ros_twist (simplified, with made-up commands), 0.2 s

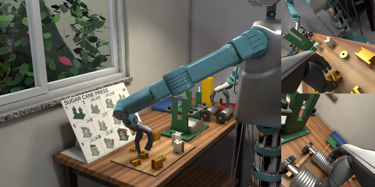R 361 -276 93, -1 0 -100, 100 8 -1, 66, tips 15 6 124, 21 87 125, 4 88 125. L 424 405 51, 1 5 -100, 22 97 5, 35, tips 15 -21 124, 21 -72 125, 4 -72 125. Base. Camera -343 1433 647, 58 -77 -26, -80 -60 -2

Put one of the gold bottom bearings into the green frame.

right_twist: {linear: {x: -0.107, y: -0.006, z: -0.030}, angular: {x: -0.02, y: -0.01, z: -0.02}}
right_gripper: {position: 0.066}
right_thumb: {thumb_x: 0.000, thumb_y: 0.000, thumb_z: 0.000}
right_index: {index_x: 0.000, index_y: 0.000, index_z: 0.000}
right_middle: {middle_x: 0.000, middle_y: 0.000, middle_z: 0.000}
left_twist: {linear: {x: 0.000, y: 0.000, z: -0.088}, angular: {x: 0.00, y: 0.00, z: 0.00}}
left_gripper: {position: 0.026}
left_thumb: {thumb_x: 0.000, thumb_y: -0.022, thumb_z: 0.000}
left_index: {index_x: 0.000, index_y: 0.016, index_z: 0.000}
left_middle: {middle_x: 0.000, middle_y: 0.016, middle_z: 0.000}
cmd_vel: {linear: {x: 0.000, y: 0.000}, angular: {z: 0.00}}
